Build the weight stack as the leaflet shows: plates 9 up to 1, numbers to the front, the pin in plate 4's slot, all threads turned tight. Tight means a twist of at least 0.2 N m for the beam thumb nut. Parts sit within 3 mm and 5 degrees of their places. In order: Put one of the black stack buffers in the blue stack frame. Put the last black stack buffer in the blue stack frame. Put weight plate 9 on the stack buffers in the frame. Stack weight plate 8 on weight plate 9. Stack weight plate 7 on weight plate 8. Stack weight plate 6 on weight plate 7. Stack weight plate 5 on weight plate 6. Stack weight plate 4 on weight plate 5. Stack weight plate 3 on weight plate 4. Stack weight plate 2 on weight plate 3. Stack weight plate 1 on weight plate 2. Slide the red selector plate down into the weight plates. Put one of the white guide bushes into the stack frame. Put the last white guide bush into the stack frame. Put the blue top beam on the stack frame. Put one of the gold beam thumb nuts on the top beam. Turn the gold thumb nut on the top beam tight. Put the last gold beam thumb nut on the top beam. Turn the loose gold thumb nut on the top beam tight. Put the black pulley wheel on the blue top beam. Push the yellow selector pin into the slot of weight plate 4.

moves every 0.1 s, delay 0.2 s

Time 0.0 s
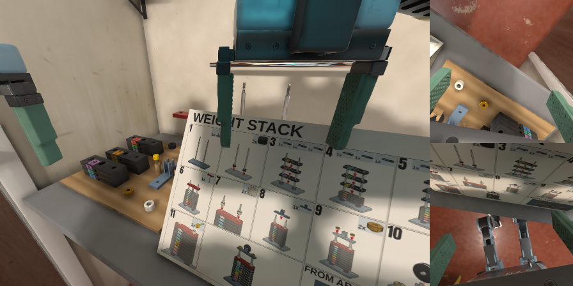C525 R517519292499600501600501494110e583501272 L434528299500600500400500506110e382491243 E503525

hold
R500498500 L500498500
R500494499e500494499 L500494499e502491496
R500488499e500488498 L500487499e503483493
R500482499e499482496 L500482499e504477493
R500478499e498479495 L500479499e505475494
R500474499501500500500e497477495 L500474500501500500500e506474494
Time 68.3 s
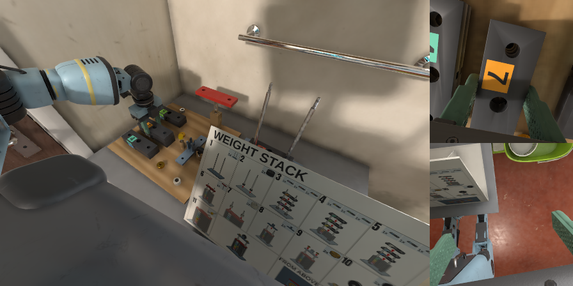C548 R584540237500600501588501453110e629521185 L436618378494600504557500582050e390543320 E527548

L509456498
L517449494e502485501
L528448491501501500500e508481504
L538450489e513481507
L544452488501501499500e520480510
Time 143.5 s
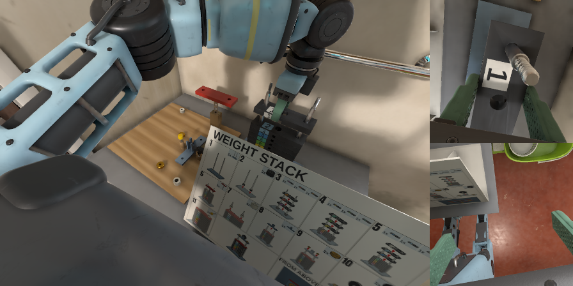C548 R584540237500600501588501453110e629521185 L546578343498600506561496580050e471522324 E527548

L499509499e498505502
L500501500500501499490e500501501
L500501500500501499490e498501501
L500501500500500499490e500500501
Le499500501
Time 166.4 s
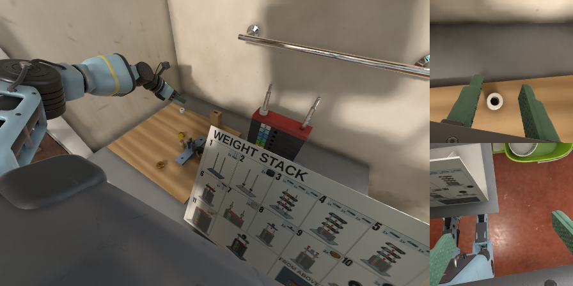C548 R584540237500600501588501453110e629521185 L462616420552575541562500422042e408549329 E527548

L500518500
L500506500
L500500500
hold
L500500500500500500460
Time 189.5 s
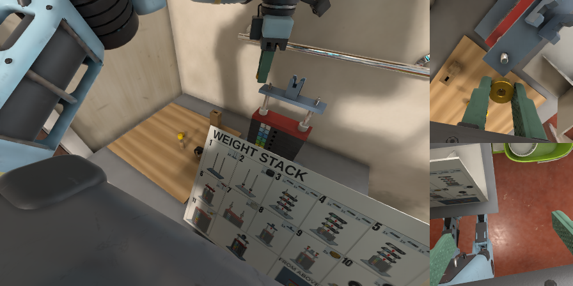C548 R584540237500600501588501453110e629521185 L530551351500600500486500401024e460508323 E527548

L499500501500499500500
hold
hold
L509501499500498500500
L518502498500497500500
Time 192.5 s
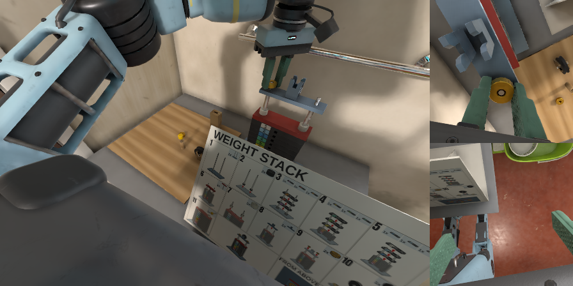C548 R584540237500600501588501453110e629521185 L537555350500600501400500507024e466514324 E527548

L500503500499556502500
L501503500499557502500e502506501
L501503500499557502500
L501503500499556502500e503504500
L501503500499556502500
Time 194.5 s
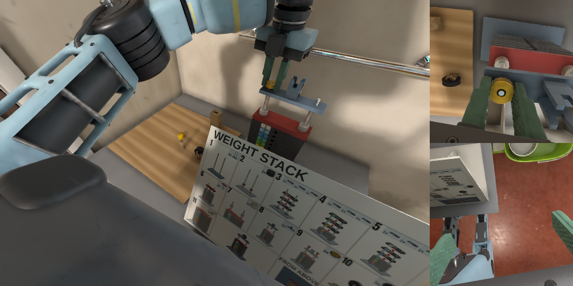C548 R584540237500600501588501453110e629521185 L537556350500600500559500419024e467522326 E527548

hold
L501503499500501500500
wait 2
L501503499500500501510
L501503499500500501508
hold
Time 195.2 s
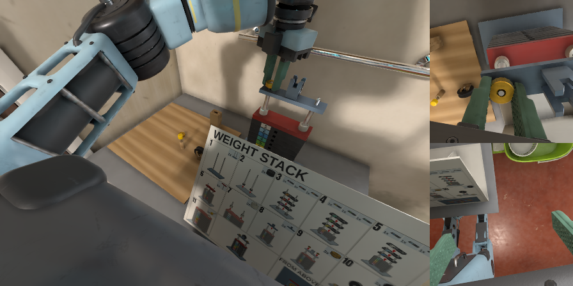C548 R584539237500600501588501453110e629521185 L537556350500600500550500414024e467521326 E527548

L501503499500501500500
hold
hold
L500499500500496500500
L500499500500477500500
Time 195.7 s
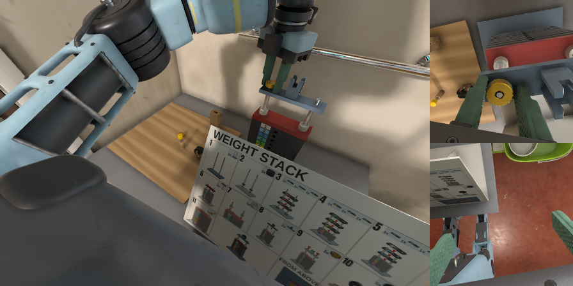C548 R584539237500600501588501453110e629521185 L537557350500600500550500413032e467522326 E527548

L500498500501456500500
L500499500501446500500e499496499
L500500500501443499500
L500500500501443499500
Re500501501 L500502500500443499500e499497499
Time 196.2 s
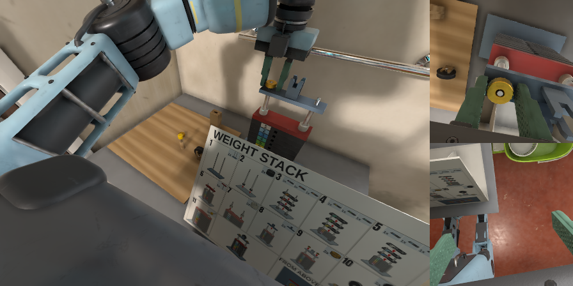C548 R584540237500600501588501453110e629521185 L537556350499600500592501461032e467521326 E527548

L500500500500443499500
L500499500501444499500
L500499500501444500500e499496498
L500500501500444500500
L500500500500444499500
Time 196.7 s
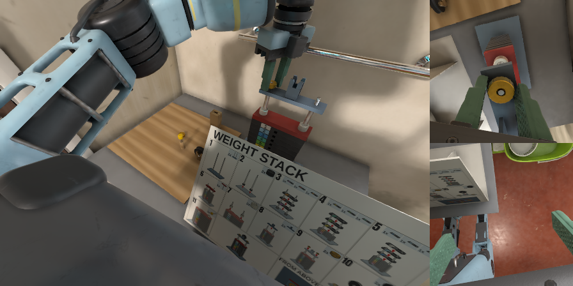C548 R584540237500600501588501453110e629521185 L537556350500600500572500570032e467520326 E527548

L500502500501443499500e497496499
L499500500501443500500
L499499500500444499500
L500499500500444499500
L500501500501443499500e500495499
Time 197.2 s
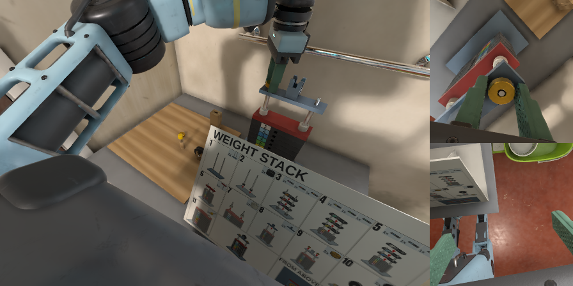C548 R584540237500600501588501453110e629521185 L537556350500600500475500597032e466518325 E527548

L500501500501443500500
L500500500500444499500
L500500500500444499500e499494498
L500500500501444499500
L500499500501444500500
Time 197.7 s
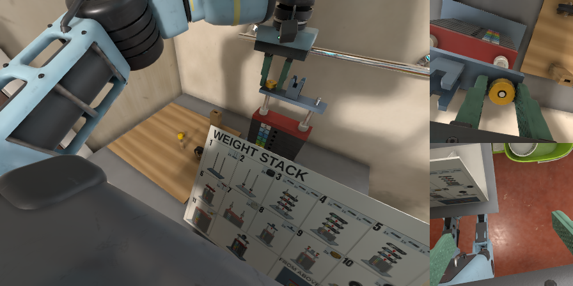C548 R584539237500600501588501453110e629521185 L537556350500600500407500536032e466515324 E527548

L500501500500444500500
L500500500501443499500e500494498
L500500500501443499500
L500499500501444499500
L500500500501448499500e500494498
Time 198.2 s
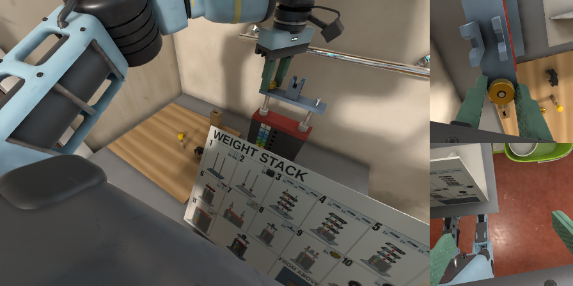C548 R584540237500600501588501453110e629521185 L537556350499600500423500436032e466513323 E527548

L500500500500467500500
L500500500500488500500
hold
hold
L500500500500500500468
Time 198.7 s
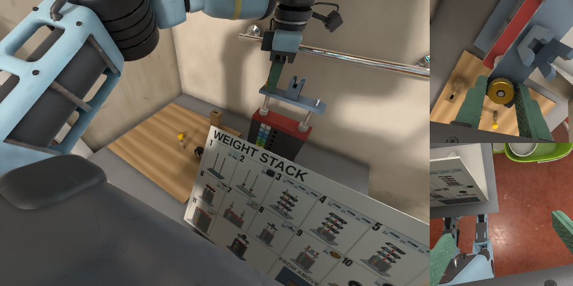C548 R584540237500600501588501453110e629521185 L537556350499600500474500403032e466512323 E527548

hold
L500500500
hold
L500500500500504500500
L500500500500524500500
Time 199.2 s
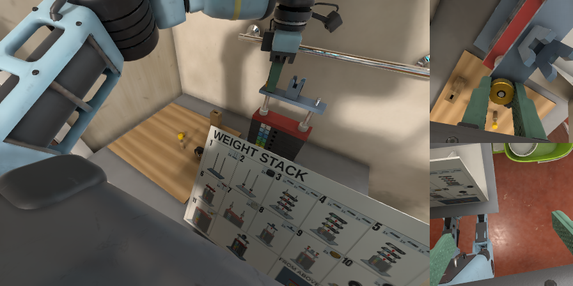C548 R584540237500600501588501453110e629521185 L537556350499600500474500403024e466512323 E527548

L500500500499545500500
L500500500499555501500e499504501
L500500500499556501500
L500500500499556501500
L500500500499557501500e502505502
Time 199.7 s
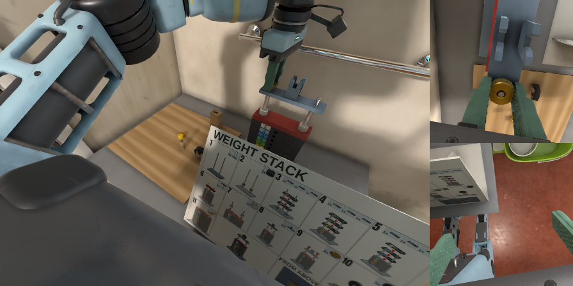C548 R584540237500600501588501453110e629521185 L537556350500600501420500440024e466514324 E527548

L500500500499557502500
L500500500499556502500e503503500
L501500500499556502500
L501500500499557502500
L501500500500557501500e503503501
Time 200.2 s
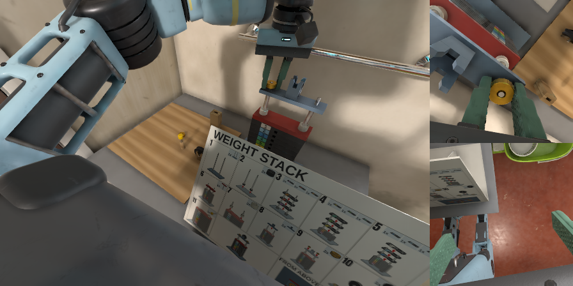C548 R584540237500600501588501453110e629521185 L537556350500600500408500540024e466516325 E527548

L501500500500557501500
L501500500500557501500
L501500500500556501500e502501500
L501500499499557501500
L501500499499557501500
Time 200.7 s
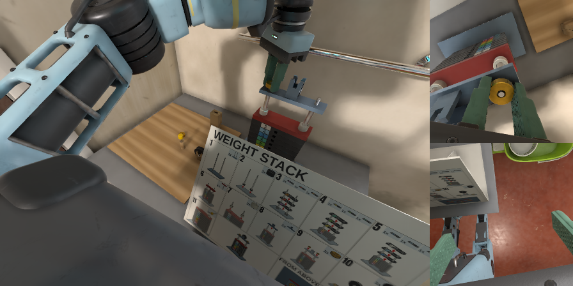C548 R584540237500600501588501453110e629521185 L537556350501600500490500599024e466518325 E527548

L501500499500557501500e502503501
L501500499500557501500
L501500499499557501500e502501499
L501500499499556501500
L501500499499556502500
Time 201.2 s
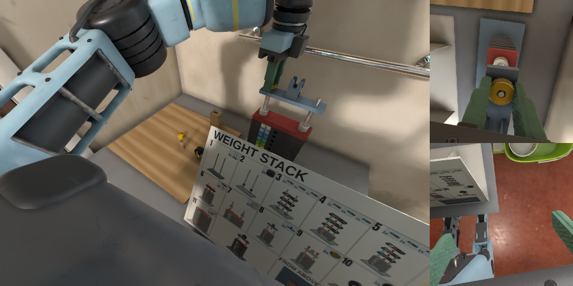C548 R584540237500600501588501453110e629522185 L537557350501600500582499557024e466521326 E527548

L501500499499557502500e504502499
L501500499499557501500
L501500499500557501500
L501500499500557501500e501500500
L501500499499553501500
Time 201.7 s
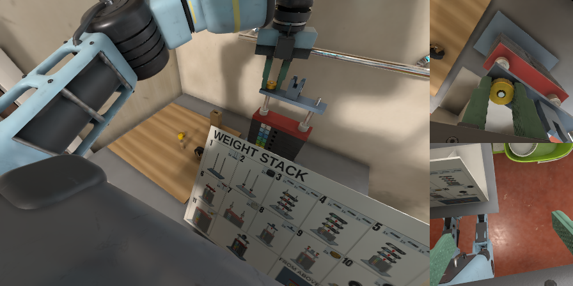C548 R584540237500600501588501453110e629521185 L537557350500600500585500448024e467522326 E527548

L501500499500533501500
L501500499500512501500
hold
hold
L501500499500500501510
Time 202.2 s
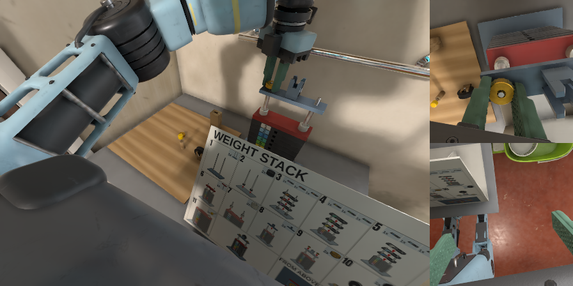C548 R584540237500600501588501453110e629521185 L537557350500600500549500413024e467522326 E527548

L501500499500500501508
hold
hold
L499500500500495500500
L499500500500476500500
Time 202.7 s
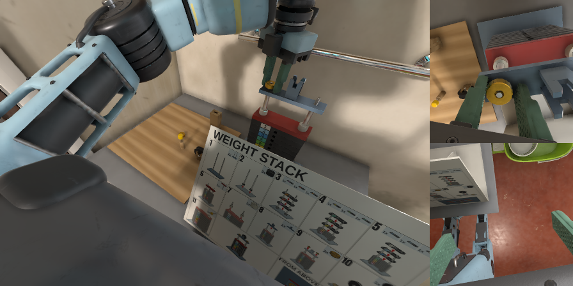C548 R584540237500600501588501453110e629521185 L537557350499600500549500413032e467522326 E527548

L500500500501456499500e498497500
L501500500501446499500
L500499500501443499500
L500501500500443500500e500498500
L500500500500444500500
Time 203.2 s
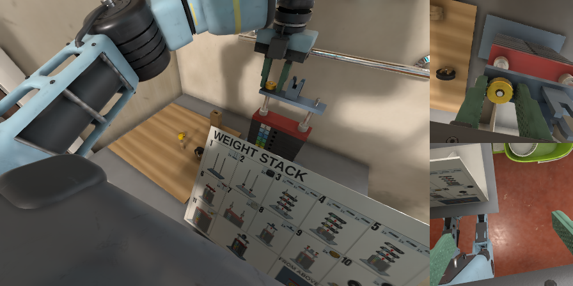C548 R584540237500600501588501453110e629522185 L537557350500600500592500461032e467522326 E527548

L500500500501444499500e499496500
L500500500501444499500
L499500501501443499500
Re499500500 L499501500500443500500e500496499
L500500500500444500500
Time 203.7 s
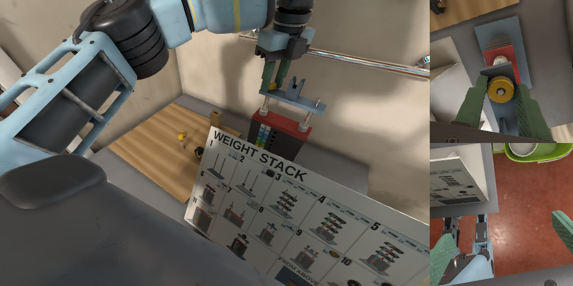C548 R584541237500600501588501453110e629522185 L537557350500600500572500569032e467521326 E527548

L500499500501444499500
L500498500501444499500e498496499
L500500500500443499500
L500500500500443499500e501495499
L500501500501444500500
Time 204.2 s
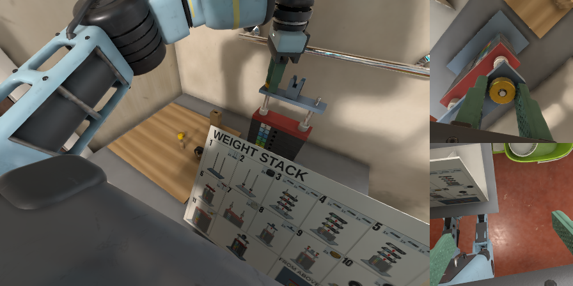C548 R584540237500600501588501453110e629521185 L537556350500600500486500599032e466518325 E527548

L500500500501444500500
L500500500501443499500e501495499
L500500500500443499500
L500500500501444499500e499494498
L500501500501444499500
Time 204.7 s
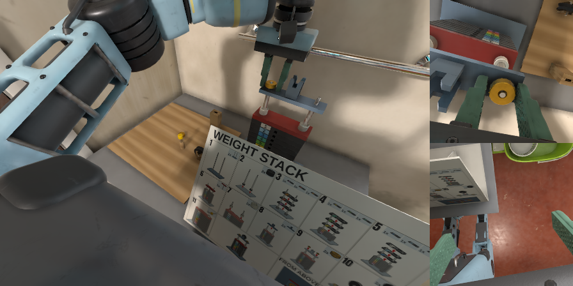C548 R584540237500600501588501453110e629521185 L537556350500600501407499536032e466516324 E527548

L500499500501444499500
L500500500500443499500e500493497
L500500500500443499500
L499499500501444500500
L500500500501448500500
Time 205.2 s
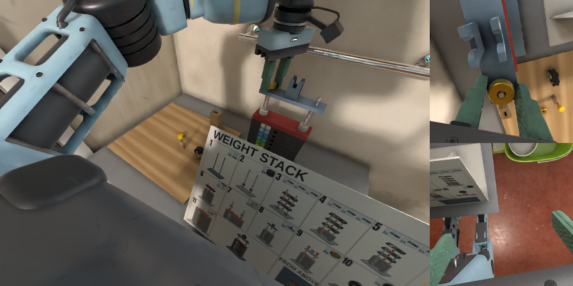C548 R584540237500600501588501453110e629521185 L537557350500600500423500437032e466513323 E527548

L500500500500467499500
L500500500500488499500
hold
hold
L500500500500500500468
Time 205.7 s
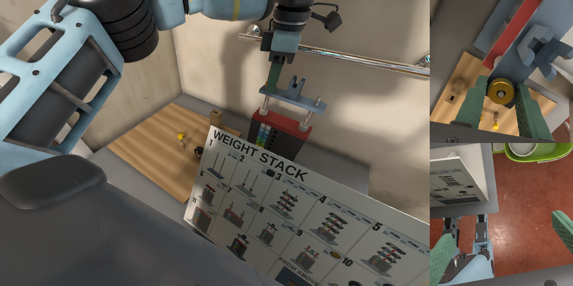C548 R584540237500600501588501453110e629521185 L537556350500600500473500404032e466512323 E527548

hold
hold
hold
L500500500500504500500
L500500500500524501500e502501500
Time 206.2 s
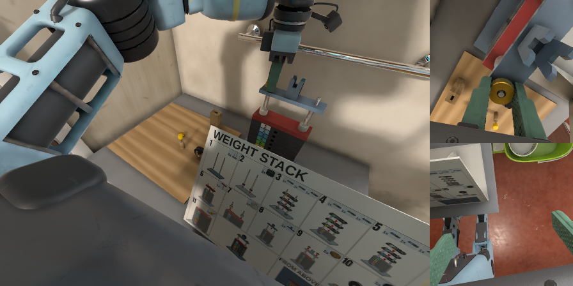C548 R584540237500600501588501453110e629521185 L537556350500600500473500404024e466512323 E527548

L500500500499545501500
L500500500499555501500e500504501
L500500500499556501500
L500500500499556501500
L500500500499556501500e501503501
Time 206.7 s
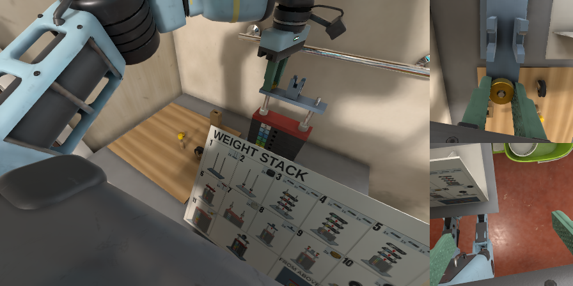C548 R584540237500600501588501453110e629521185 L537556350500600501414500449024e466514324 E527548

L500500500499557502500
L500500500499557502500
L501500500499556502500e504504500
L501500500499556501500
L501500500500557501500
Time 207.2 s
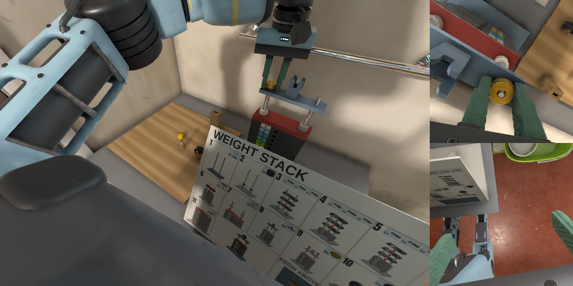C548 R584540237500600501588501453110e629521185 L537556350500600500419500559024e466517325 E527548

L501500500500557501500e501501500
Re501502502 L501500500500556502500
L501500500500556502500
L501500500499557501500
L501500499499557501500
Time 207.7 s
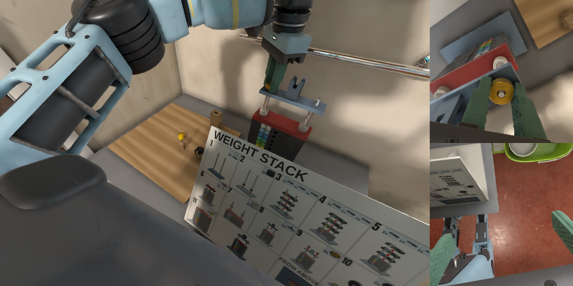C548 R584540237500600501588501453110e629521185 L537557350500600500501500600024e466519326 E527548

L501500499499557501500e501501499
L501500499499557501500
L501500499499557501500
L501500499499556501500e502502500
L501500499499556501500
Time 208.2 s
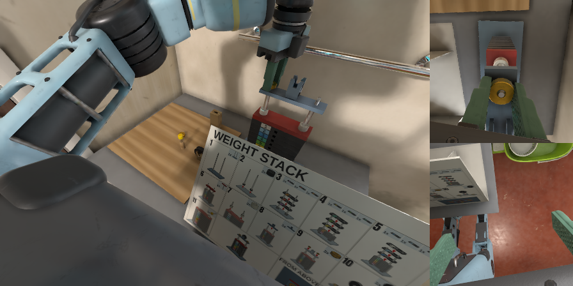C548 R584540237500600501588501453110e629521185 L537557350500600500588500548024e466520326 E527548

L501500499499557501500
L501500499499557502500e503502500
L501500499499556502500
L501500499499556502500
L501500499500553501500e502500500
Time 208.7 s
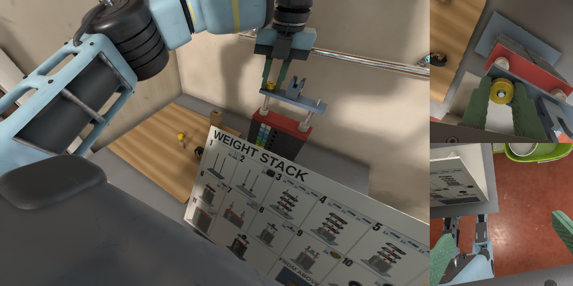C548 R584540237500600501588501453110e629521185 L537557350500600500585500447024e467522326 E527548

L501500499500534501500
hold
hold
hold
L501500499500500500510
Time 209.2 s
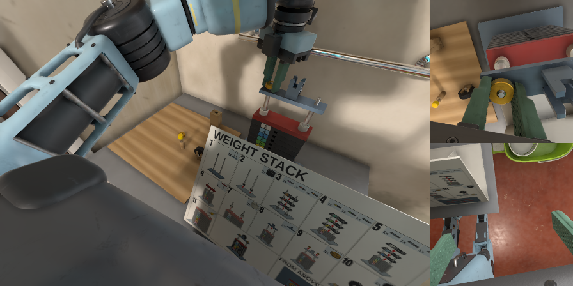C548 R584540237500600501588501453110e629521185 L537557350500600500548500412024e467522326 E527548

L501500499500500500508
hold
hold
L499500500500487500500
L500500500500465500500
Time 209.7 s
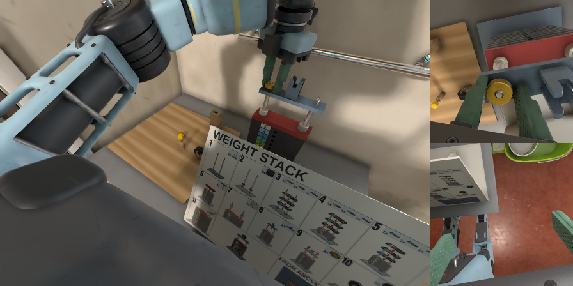C548 R584540237500600501588501453110e629521185 L537557350500600500548500412032e467522326 E527548

L500500500501449500500e500496500
L500500500501444500500
L500499500501443499500
L500501500500444499500e499497500
L500501501500444499500
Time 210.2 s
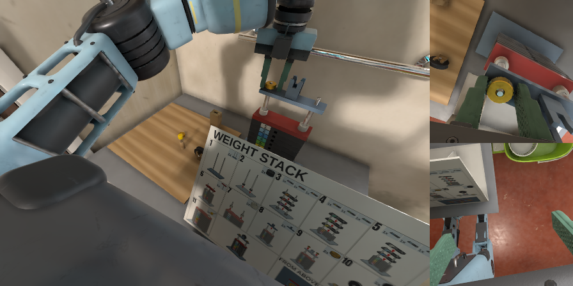C548 R584540237500600501588501453110e629521185 L537557350500600500598500480032e467522326 E527548

L500500501501443500500
L500501500501443500500e500498500
L500499499501444499500
Re500501500 L499499500500444499500e499495499
L499501500500443499500
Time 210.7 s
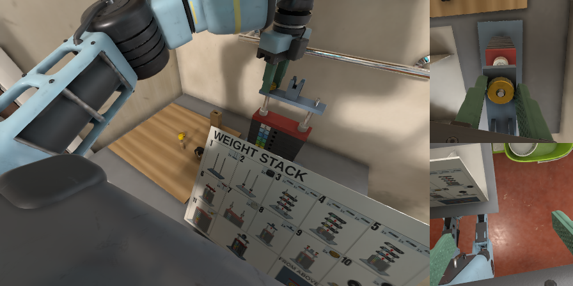C548 R584541237500600501588501453110e629522185 L537557350500600500557500582032e467521326 E527548

L500500500501443500500
L501498500501444499500e499494498
L500500500500444499500
L499500500500444499500
L500501501500444500500
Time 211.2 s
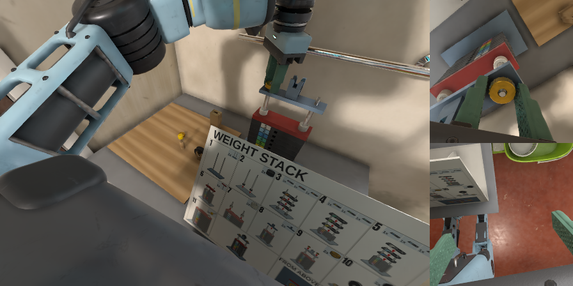C548 R584540237500600501588501453110e629521185 L537557350500600500456500590032e466518325 E527548

L500500500501444500500e501495498
L500500500501443500500
L500499500501443499500e499494498
L500500500501444499500
L500500500501444499500
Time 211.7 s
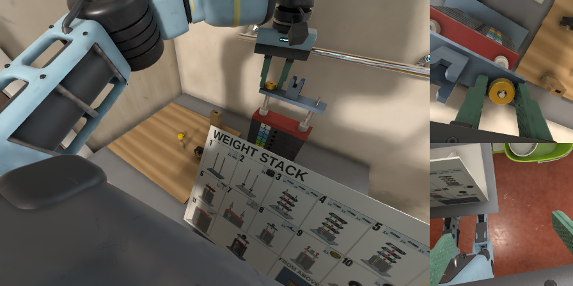C548 R584540237500600501588501453110e629521185 L537557350499600500401499516032e466516324 E527548

L500501500500443499500e498495498
L500500500500443499500
L500499500501444499500
L500500500501444500500e500494497
L500500500500456500500
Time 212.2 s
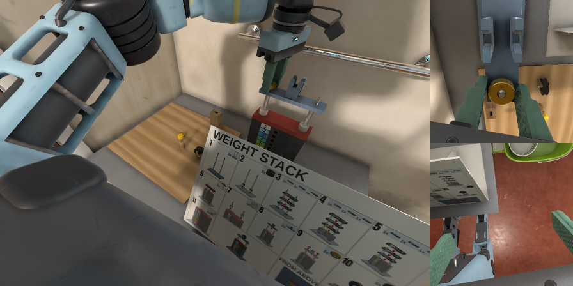C548 R584540237500600501588501453110e629521185 L537557350500600500446500416032e466514324 E527548

L500500500500479500500
hold
L500500500
hold
hold
L500500500500500500468
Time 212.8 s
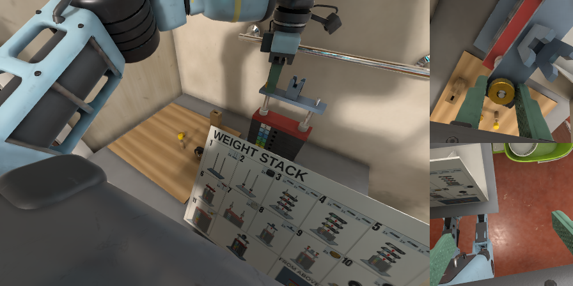C548 R584540237500600501588501453110e629521185 L537557350499600500472499404032e466513323 E527548

hold
hold
hold
L500500500500504500500
L500500500500523500500
L500500500500544500500
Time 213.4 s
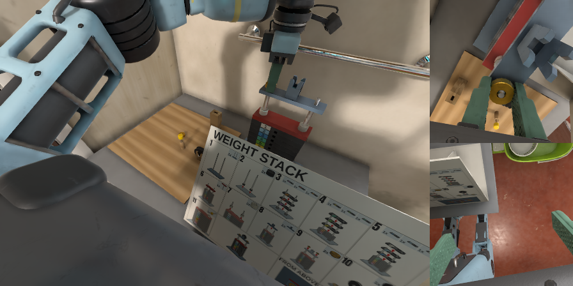C548 R584540237500600501588501453110e629521185 L537557350499600500472499404024e466513323 E527548

L500500500499554500500e499502501
L500500500499556501500
L500500500499557501500
L500500500499557501500
L500500500499556501500e502505502
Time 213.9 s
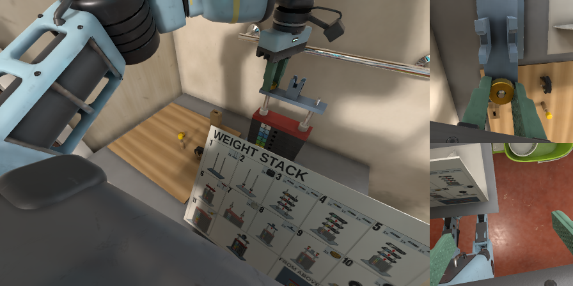C548 R584540237500600501588501453110e629521185 L537557350500600501409500459024e466515324 E527548

L500500500499556502500
L501500500499556502500e503502499
L501500500499556502500
L501500500500557502500
L501500500500557501500e503503501
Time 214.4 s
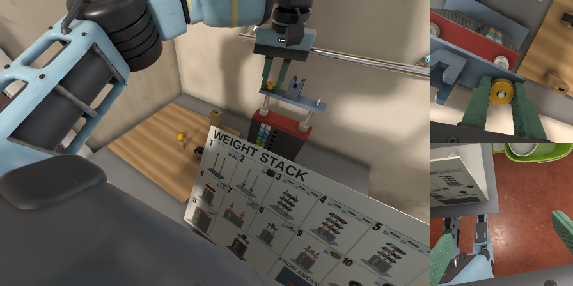C548 R584540237500600501588501453110e629521185 L537557350500600500426500567024e466517325 E527548

L501500500500556501500
L501500500500556501500
L501500499499557501500e501503500
L501500499499557501500
L501500499500556501500
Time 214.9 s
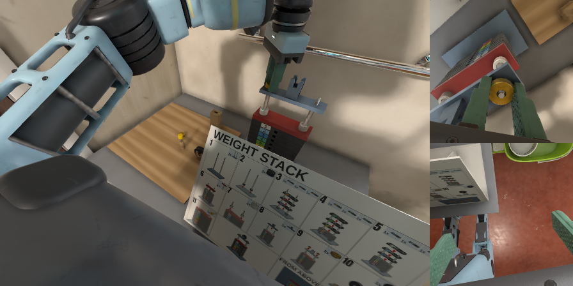C548 R584539237500600501588501453110e629521185 L537557350501600500511500599024e466519326 E527548

L501500499500556501500e502501500
L501500499499557501500
L501500499499557502500
L501500499499556502500e503502500
L501500499499557501500
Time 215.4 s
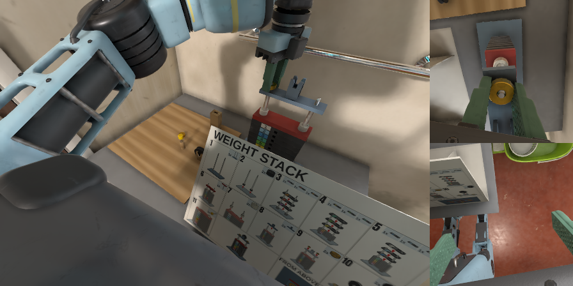C548 R584540237500600501588501453110e629521185 L537557350500600500596500529024e467522326 E527548

L501500499499557501500
L501500499499557501500e502499500
L501500499499556501500
L501500499500552501500
L501500499500533501500
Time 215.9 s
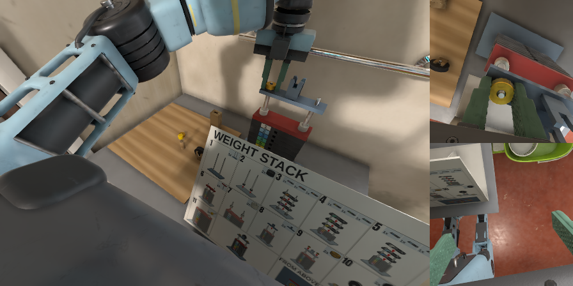C548 R584540237500600501588501453110e629521185 L537557350500600500579500439024e467522326 E527548

L501500499500512501500
L501500499500502501500
hold
L501500499500500501510
L501500499500500501508
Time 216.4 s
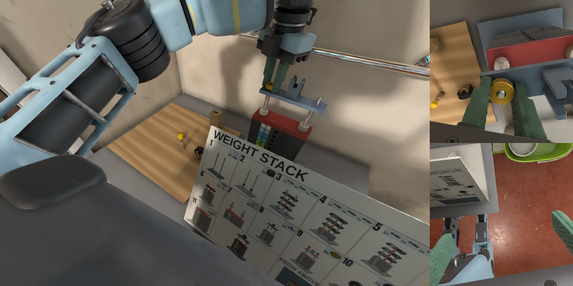C548 R584540237500600501588501453110e629521185 L537557350500600500549500413024e467523326 E527548

hold
hold
L499500500500496500500
L499500500500475500500
L500500500501454500500e499496499
